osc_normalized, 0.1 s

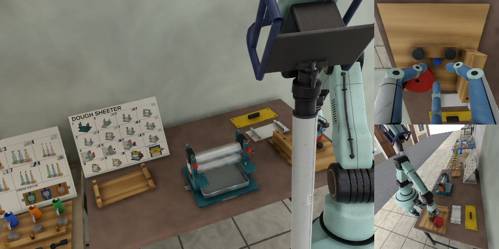R 413 -208 93, 0 1 -100, 51 86 1, 45, tips 0 -31 146, 26 15 147, -27 15 146. Base. Camera -491 597 978, 80 -21 -57, -31 -95 -10

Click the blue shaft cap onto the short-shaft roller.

[0.000, 0.000, -0.009, 0.000, 0.000, 0.000, 0.40, 0.000, 0.009, 0.000, -0.016, -0.006, 0.000, 0.007, -0.005, -0.001, 0.000, 0.000, 0.000]
